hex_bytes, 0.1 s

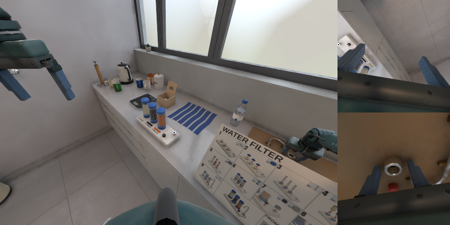R 678 571 343, 19 97 17, -69 1 72, 54. L -321 146 260, 0 100 0, -100 0 -1, 110. Base. Camera 599, 0 62 79, 100 0 0

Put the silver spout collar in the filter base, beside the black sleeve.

80080080080080080081F800800800800800800000800800800
